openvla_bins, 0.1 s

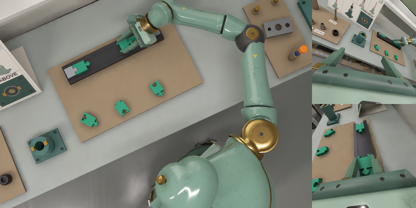R -117 -213 1341, -71 44 55, -46 -88 11, 36. L -304 349 1101, -27 -72 64, 83 -51 -23, 110. Base. Camera 1363, -1 -12 -99

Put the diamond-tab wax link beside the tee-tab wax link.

128 128 131 128 128 129 1 128 128 128 128 128 128 255 128 128 128
